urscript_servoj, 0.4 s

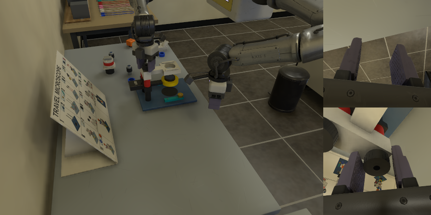R joints 79 -6 -96 76 80 -83 -140, 471 151 193, 0 0 -100, -68 73 0, 41. L joints 77 91 -110 134 66 -67 21, 280 410 159, 0 0 -100, -45 -89 0, 44. Torso joints 390. Base. Camera 645 1016 694, -21 -74 -64, -96 27 -1
servoj([1.3766, -0.1048, -1.6786, 1.3245, 1.4004, -1.4428, -2.4405]) # right
rq_move(144) # right
servoj([1.3464, 1.5851, -1.9200, 2.3341, 1.1536, -1.1623, 0.3640]) # left
rq_move(137) # left
set_torso([0.390])
set_base([0.000, 0.000, 0.0000])

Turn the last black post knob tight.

servoj([1.3759, -0.1048, -1.6776, 1.3248, 1.3997, -1.4435, -2.4343]) # right
rq_move(179) # right
